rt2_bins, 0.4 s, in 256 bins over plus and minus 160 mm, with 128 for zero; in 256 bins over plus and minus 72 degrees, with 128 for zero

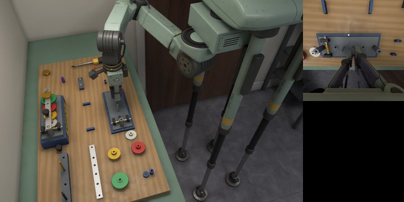R 540 -8 86, 0 0 -100, -5 -100 0, 4. Base. Camera 634 658 791, -22 -63 -74, -95 33 1

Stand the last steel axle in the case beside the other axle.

0 129 128 123 128 129 128 255 128 128 128
